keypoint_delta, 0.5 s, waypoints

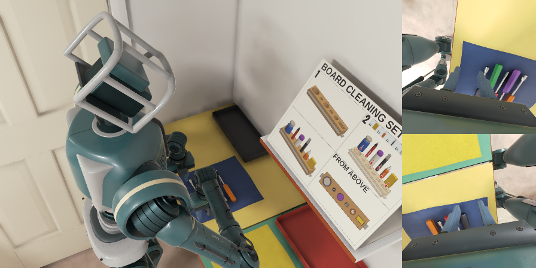R 8 1241 811, 0 100 -2, -91 -1 -42, 41. L -91 1246 968, 0 100 -1, 91 0 41, 41. Base. Camera 2078, -1 72 70, 100 1 0

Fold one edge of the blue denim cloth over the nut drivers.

R454506544500500500500500500 L501500500499501500499501500 B500500500
